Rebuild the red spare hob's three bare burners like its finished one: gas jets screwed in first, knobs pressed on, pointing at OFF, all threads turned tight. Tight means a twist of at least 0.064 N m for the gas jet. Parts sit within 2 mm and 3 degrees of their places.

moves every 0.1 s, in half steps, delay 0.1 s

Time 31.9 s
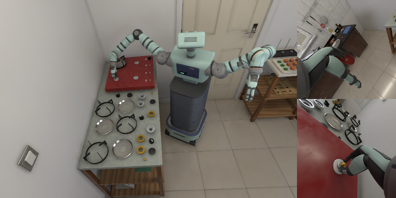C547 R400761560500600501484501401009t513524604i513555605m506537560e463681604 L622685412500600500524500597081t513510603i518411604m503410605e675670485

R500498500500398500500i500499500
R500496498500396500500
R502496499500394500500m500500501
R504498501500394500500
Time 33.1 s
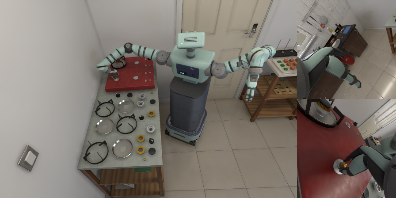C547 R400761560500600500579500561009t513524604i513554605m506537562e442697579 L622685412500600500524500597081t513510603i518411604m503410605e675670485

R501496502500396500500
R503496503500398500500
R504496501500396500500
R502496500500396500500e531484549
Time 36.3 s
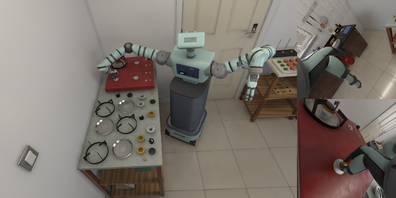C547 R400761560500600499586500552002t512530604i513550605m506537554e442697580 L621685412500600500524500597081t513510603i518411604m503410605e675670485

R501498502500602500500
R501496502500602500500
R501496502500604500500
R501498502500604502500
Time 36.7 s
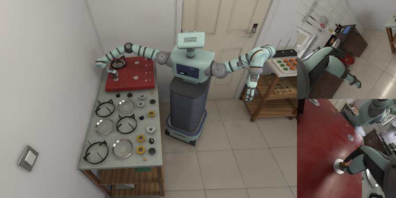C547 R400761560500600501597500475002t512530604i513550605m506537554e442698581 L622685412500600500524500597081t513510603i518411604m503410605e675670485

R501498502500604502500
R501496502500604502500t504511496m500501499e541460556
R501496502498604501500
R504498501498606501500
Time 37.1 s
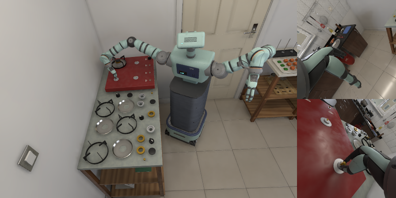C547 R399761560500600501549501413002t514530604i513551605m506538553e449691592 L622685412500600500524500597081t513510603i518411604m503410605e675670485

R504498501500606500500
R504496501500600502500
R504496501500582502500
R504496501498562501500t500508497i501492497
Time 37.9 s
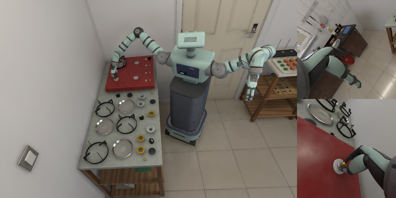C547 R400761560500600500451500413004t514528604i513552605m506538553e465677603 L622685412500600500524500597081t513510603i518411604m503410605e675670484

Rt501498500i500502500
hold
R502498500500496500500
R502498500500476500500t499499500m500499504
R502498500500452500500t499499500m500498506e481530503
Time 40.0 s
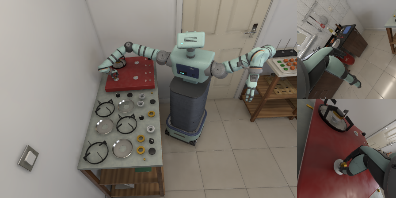C547 R400761560500600499558500581008t513525604i513554605m505536562e443696581 L622685412500600500524500597081t513510603i518411604m503410605e675670485

R502496500500398500500
R503496503500398502500
R503498503500400502500e532484552
R501498502500400500500
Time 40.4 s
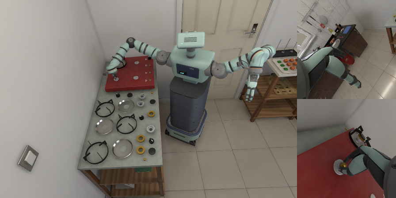C547 R400761560500600500483500598008t513525604i513554605m505536562e448691589 L622685412500600500524500597081t513510603i518411604m503410605e675670485

R502498500500398500500
R501496502500400500500
R502496500498400500500e555490558
R501496502498398500500
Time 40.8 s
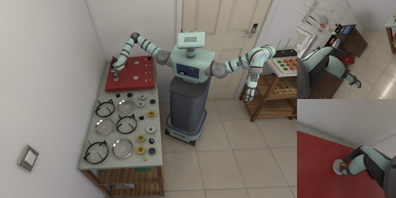C547 R400761560500600501418500557008t513525604i513554605m505536562e457687601 L622685412500600500524500597081t513510603i518411604m503410605e675670485

R501496502498398500500e557502552
R501496502498402500500t500502500i500498500
R499498504498420500500t500505500i500496500
R497496505498440500500i500496500e517504515
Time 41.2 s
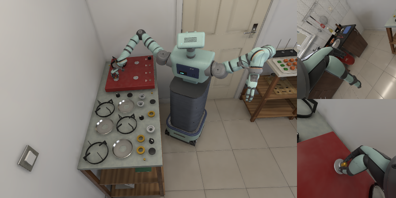C547 R400761560500600501401500485007t513526604i513553605m505536562e469687613 L622685413500600500524500597081t513510603i518411604m503410605e675671484

R497496503498468500500t500504500i499500500
R500496502t499500500i500499500
R501496502500504500500t500505498i501494498m500500499
R500496502500512500500t501510497i502490497m500500497
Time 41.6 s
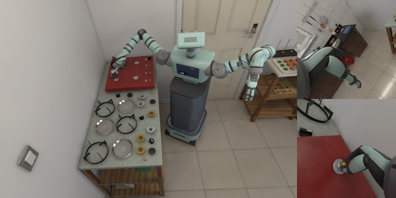C547 R400761560500600500406500465004t513528605i513552605m505536562e472687615 L622685412500600500524500597081t513510603i518411604m503410605e675670484

R500498502500530500500t501512496i502488496
R502498500500550500500m500500497
R502496500500574500500t500512496m500500497e471500478
R501496502500592500500
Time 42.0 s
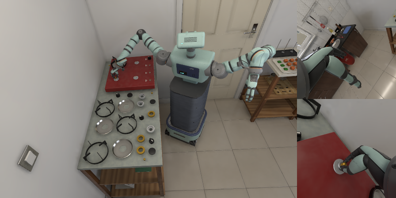C547 R400761560501600500400501494001t513529604i513550605m505536559e470686613 L622685412500600500524500597081t513510603i518411604m503410605e675670484

R502496500500600502500m500500497
R502498500502602500500t502512496e440508443
R501498502502602500500
R501496502500602500500t503512496m500500498
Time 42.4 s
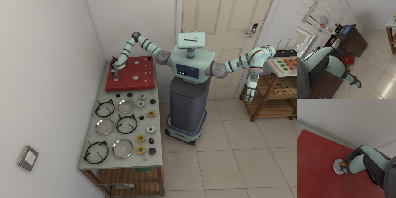C547 R400761560500600500424500565002t512529604i513550605m505536556e459687604 L622686412500600500524500597081t513510603i518411604m503410605e675670484

R501498502500602500500
R502498500500602498500
R502498500500602498500m500501498
R502498500500602500500
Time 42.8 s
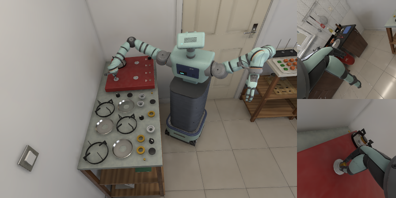C547 R400761560500600499492501600002t512529604i513549605m505537554e449691591 L622685412500600500524500597081t513510603i518411604m503410605e675671485

R502496500500600500500
R501498502500600498500
R501498502500600498500
R502496500500600500500
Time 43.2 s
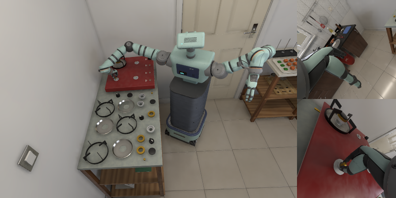C547 R400761560500600499565500576002t512529604i513550605m505537553e443696582 L622685412500600500524500597081t513510603i518411604m503410605e675671485

R502498500500600500500
R501498502500600500500
R501496502502600500500
R501496502500598500500
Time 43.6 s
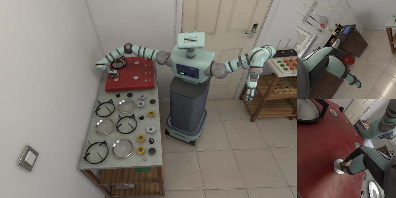C547 R400761560500600500600500508002t513529604i513550605m505537553e442699579 L622685412500600500524500597081t513510603i518411604m503410605e675671485

R501498502500600502500
R501498502500600502500
R501496502500600502500t504512496
R501498502500602502500e542460554
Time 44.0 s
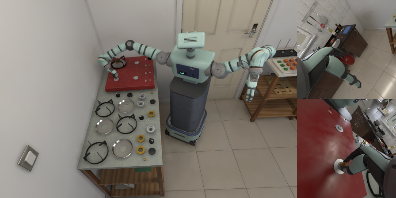C547 R400761560500600500577500436002t513529604i513550605m505537553e445695586 L622685412500600500524500597081t513510603i518411604m503410605e675671485

R501498502500602502500
R503498503498602501500
R503498503498602500500
R504498501500598500500e554462539
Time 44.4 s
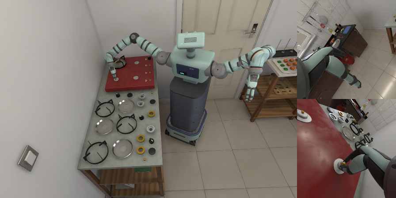C547 R400761560500600500509500400002t515529604i513550605m505537553e456686598 L622685412500600500524500597081t513510603i518411604m503410605e675671485

R504498501500582502500t501511496
R504498501500560502500t500508497i501492497
R502498500500534500500t500503499i500497499
R502496500500514500500t501500500i500501500
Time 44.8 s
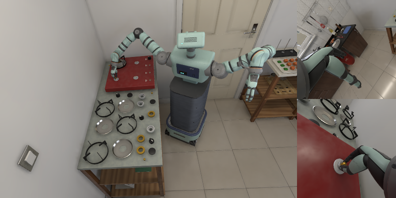C547 R400761560500600500455500411002t514529604i513550605m505537553e465678603 L622685412500600500524500597081t513510603i518411604m503410605e675670484

Rt501499500
Rt501499500i500502500
Rt501498500i500502500
R502498500
Rt500499500m500500501
Rt499499500m500500502
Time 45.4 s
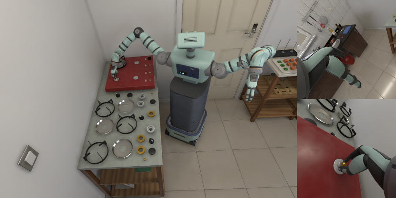C547 R400761560500600500452500412007t515526604i513553605m505537553e465677603 L622685412500600500524500597081t513510603i518411604m503410605e675671484

R501496502500488500500m500499506
R502496500500464500500t498499500m500499504
R502498500500436500500m500498504
R500498502500412500500t499499500m500499503
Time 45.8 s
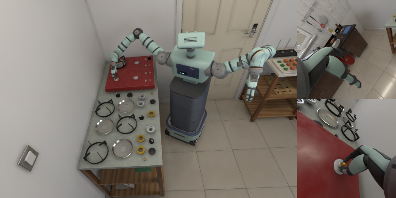C547 R400761560500600501470501405007t513525604i513554605m505536557e464679603 L622685412500600500524500597081t513510603i518411604m503410605e675671484

R500498502500398500500i500501500
R502498500500394500500m500500502
R502498499500394500500
R502496500500394500500m500501501
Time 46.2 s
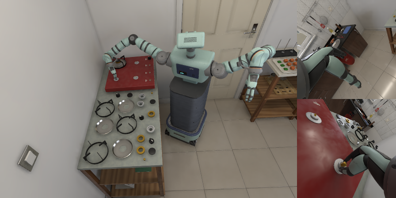C547 R400761560500600500546500411008t513525604i513555605m506535560e453688596 L621685412500600500524500597081t513510603i518411604m503410605e675671484

R502496500500394500500m500501501
R504498501502394500500
R504498501502394500500m500501501
R502498500502394500500
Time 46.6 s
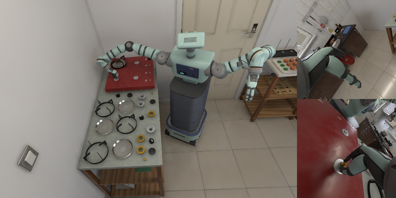C547 R400761560500600499596500472008t513525604i513555605m506536561e444697584 L621685412500600500524500597081t513510603i518411604m503410605e675671485

R502498500502394500500
R502496500502392500500e498490483
R503496503502392500500
R504496501502392500500
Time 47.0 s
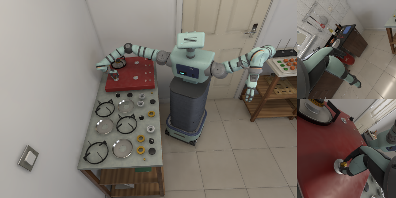C547 R400761560500600499586500551009t513525604i513555605m506537562e442698579 L621685412500600500524500597081t513510603i518411604m503410605e675670485

R502498500500404500500t500504500i500496500
R502496500500426500500
R501496502500454500500t500504500i500495500
R501498502500480500500t499504500i500495500
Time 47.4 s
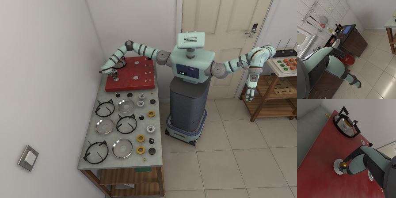C547 R400761560500600500538500593005t513527604i513552605m506537562e444694583 L622685412500600500524500597081t513510603i518411604m503410605e675670485

R502498500500498500500t499500500i500498500
R502498500500508500500t500505498i501495498
R502498500500520500500t501509497i502491497m500500497
R502498500500538502500t501512496i502488496
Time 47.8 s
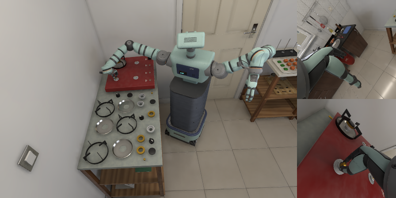C547 R400761560501600500537500593003t513528604i513550605m506537562e444694584 L622685412500600500524500597081t513510603i518411604m503410605e675670485

R501498502500560502500
R500498502500580500500t501512496m500500497
R500498500500594500500t502512496
R502498500500596500500t503512496m500500497
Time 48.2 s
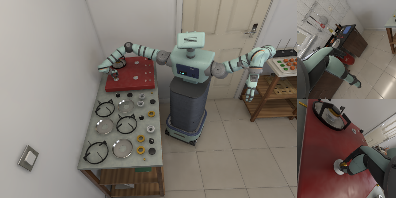C547 R400761560500600500578500562002t511529604i513549605m506537558e442696580 L622685412500600500524500597081t513510603i518411604m503410605e675670485

R502498500498596500500
R502498500500596502500m500500498
R502498500500596502500
R500498502500598500500m500500498
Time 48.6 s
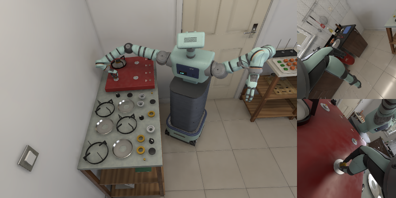C547 R400761560500600500600500493002t512528604i513549605m506537555e442698580 L622685412500600500524500597081t513510603i518411604m503410605e675671485

R500498502498598500500
R501498502498596501500
R501498502500596502500t504512497m500501499
R501498502500598500500e544462553
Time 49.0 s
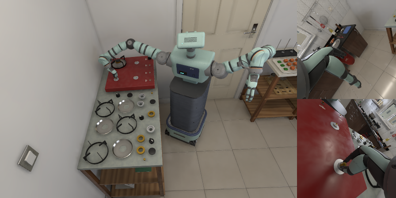C547 R400761560500600500568500427002t512529604i513549605m506537554e447693588 L622685412500600500524500597081t513510603i518411604m503410605e675670485

R501498502500598500500
R501500502500598502500
R501498502500588502500
R501498502498568501500e538476528
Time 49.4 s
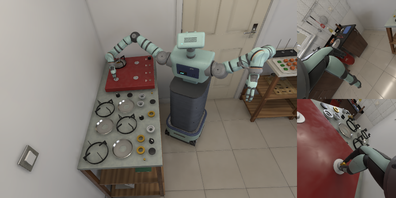C547 R400761560500600501500501400002t514529605i513550605m506538553e457684599 L622685412500600500524500597081t513510603i518411604m503410605e675671484

R502498500498546500500t501506498i501494498
R504498501500524500500t499500500i500501500
Rt500499500
R502498500500502500500t501498500i500502500
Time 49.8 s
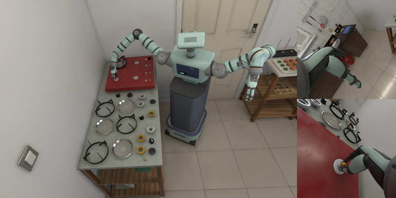C547 R400761560500600500471500404004t513528605i513551606m506538553e463680603 L622685412500600500524500597081t513510603i518411604m503410605e675670484

Rt501498500i500502500
Rt501497500i500503500
hold
R501494502t500496500i500504500m500500501
R501488502t499493500i499507500m500499504
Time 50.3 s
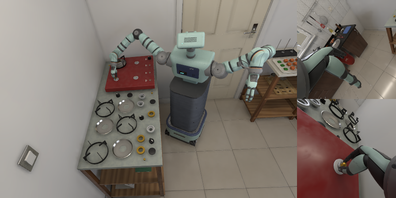C547 R400761560500600500470500405009t514525605i513554606m506538553e463680603 L622685412500600500524500597081t513510603i518411604m503410605e675671484

R502482500m500498506
R502478500m500499506
R502480500m499500505
hold
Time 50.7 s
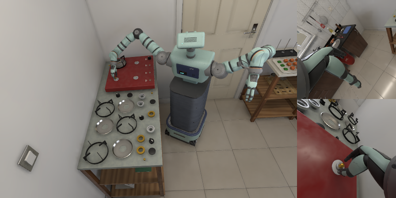C547 R400758560500600500470500405017t513518605i513560606m506536559e464679603 L622685412500600500524500597081t513510603i518411604m503410605e675671484

hold
Rm500500501
hold
Ri500501500m500500501
Rt499494501i501508501m500501510
Rt499484501i502517501m499510528
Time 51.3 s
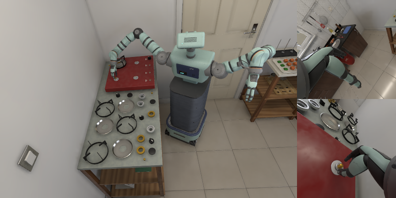C547 R400758560500600500470500405019t513518605i513561606m505536562e464678603 L622685412500600500524500597081t513510603i518411604m503410605e675671484

Rt500476499i504521499m498534539
Rt500478498i506518498m501551531
Ri505512497
Rm502524502
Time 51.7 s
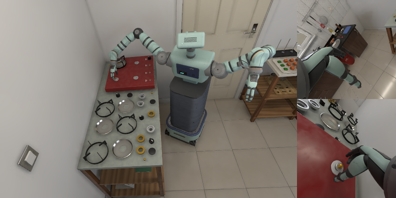C547 R400757560500600500470500405067t513495605i517583606m504566603e464679603 L622685412500600500524500597081t513510603i518411604m503410605e675671484

hold
hold
R503498503500476502500t500506501i501496500m500494500
R503498505500448502500t500512501i501490500m500488500
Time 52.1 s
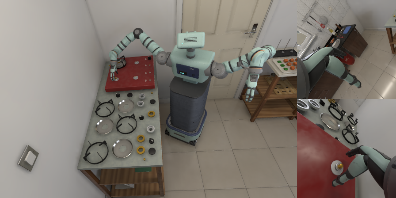C547 R400757560500600500470500405081t512490603i519586605m506590605e464679603 L622685412500600500524500597081t513510603i518411604m503410605e675671484

R501498504500422500500t500515501m500489500
R500498502500402500500t500513500i500494498m500489499
R500498500500394500500t500512500i500493499m500488500
R500498500502394500500t500514500i500489500m500488500
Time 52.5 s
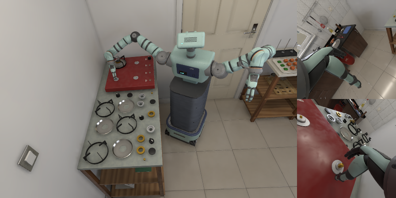C547 R400757561499600500526500403058t512505605i520575605m505577605e456685598 L622685413500600500524500597081t513510603i518411604m503410605e675671484

R500498500502394500500t500513500i500487500m500488500
R502498500502394499500t500510500i500488500m500488500
R502498500502394499500t501500500i500499500m500499500
R502498499502394500500t501507498i500496499m500496499
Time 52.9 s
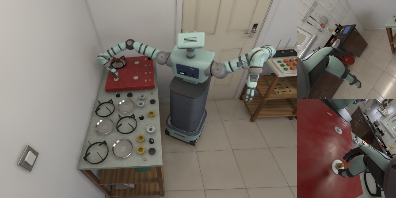C547 R400758560500600499588500453029t512519605i520561605m505561605e445695586 L621685412500600500524500597081t513510603i518411604m503410605e675671485

R502496499500394500500t500502500i500496500m500496500
R502496499502394500500t500505499i500496499m500496499
R502496499502394500500t500498500i500500501m500499500
R502496499502392500500t500501500i500499500m500499500
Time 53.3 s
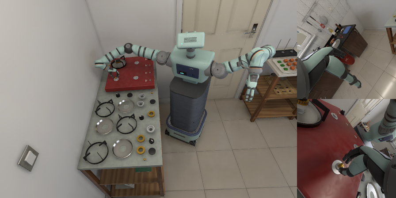C547 R400758560500600499595500531021t513523604i520557605m505557605e442698580 L621685412500600500524500597081t513510603i518411604m503410605e675670485

R502498500500392500500t501509498i499495499m500495499
R504498501500398500500t500501500i500498500m500499500
R504496501500416502500t500507498i500495499m500496499
R504498501500438500500t499495502i500502501m500502501
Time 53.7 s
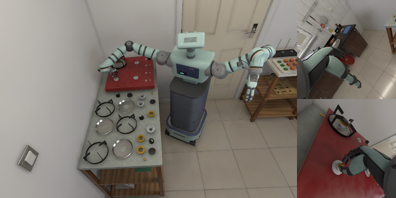C547 R400758560501600500542500591014t513528603i520555605m505554604e444694583 L622685412500600500524500597081t513510603i518411604m503410605e675670485

R502504500500468500500
R500510500
R501512502500500500500t500498500
R501510502
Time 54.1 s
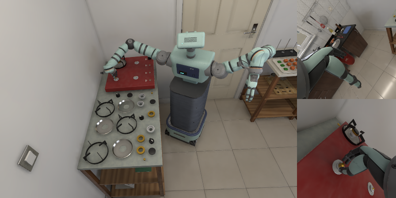C547 R400759559500600500514500599020t512523605i520556606m505556605e446692586 L622685412500600500524500597081t513510603i518411604m503410605e675670485

R502506500
R502502500
hold
hold
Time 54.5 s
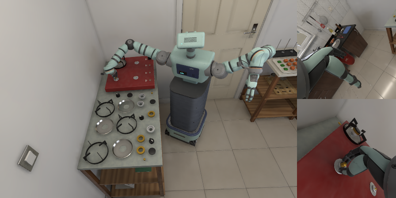C547 R400761560500600500514500599021t512523604i520556606m505556605e445693586 L622685412500600500524500597081t513510603i518411604m503410605e675671485

Rt500503500i500496500m500497500
Rt500505500i500494500m500495500
Ri500494500m500495500
Rt500504500i500494500m500499500
Rt500504500i500494499m500500499
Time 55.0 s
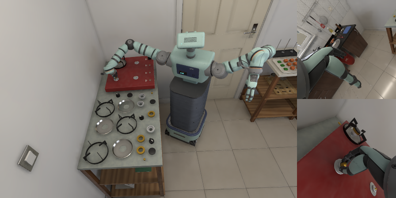C547 R400761560500600500514500599013t513527604i520551606m506554606e445693586 L622685412500600500524500597081t513510603i518411604m503410605e675670485

Rt500504500i500498499
Rt500501500i500497499m500499500
Rt501506498i499494498m500496499
Rt502514495i498490497m499492498
Rt502519492i497487495m499491496
